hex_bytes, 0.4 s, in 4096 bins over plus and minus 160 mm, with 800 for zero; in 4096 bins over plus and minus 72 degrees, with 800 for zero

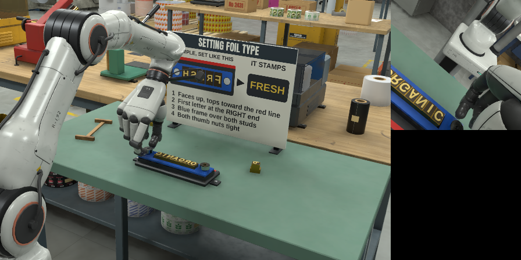R -108 519 1122, -2 100 2, -41 1 -91, 15, tips 22 41 154, 24 92 156, 9 61 97, -14 59 84, -31 57 76. Base. Camera 553, 2 37 93, 100 -4 0

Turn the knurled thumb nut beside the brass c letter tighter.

80481A7FD7FD7FE38DE6280D8078008057F380280080E8348027FD8407FC7FE825800800800
